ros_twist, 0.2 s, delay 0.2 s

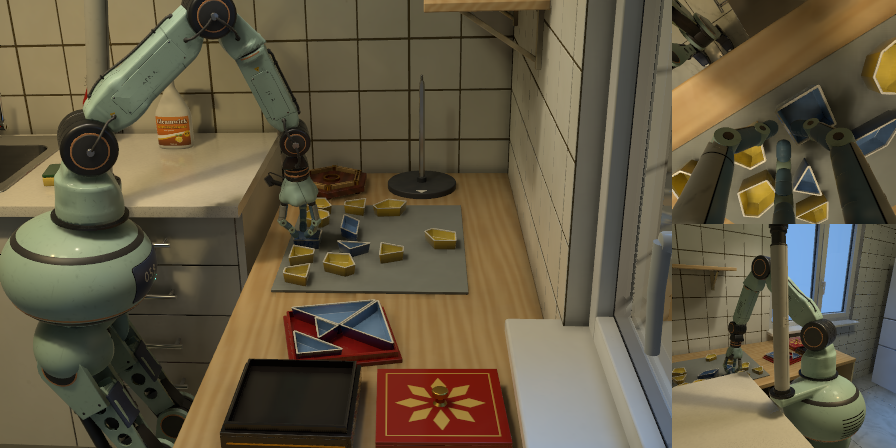R 389 234 60, 0 14 -99, 87 50 7, 17, tips 0 -16 147, 15 9 147, -14 8 146. Base. Camera 698 -1670 876, -11 92 -38, 99 10 -4

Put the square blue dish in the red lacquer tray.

twist: {linear: {x: 0.000, y: 0.000, z: -0.016}, angular: {x: 0.00, y: 0.00, z: 0.00}}
gripper: {position: 0.017}
thumb: {thumb_x: 0.000, thumb_y: 0.000, thumb_z: 0.000}
index: {index_x: 0.000, index_y: 0.000, index_z: 0.000}
middle: {middle_x: 0.000, middle_y: 0.000, middle_z: 0.000}
cmd_vel: {linear: {x: 0.000, y: 0.000}, angular: {z: 0.00}}
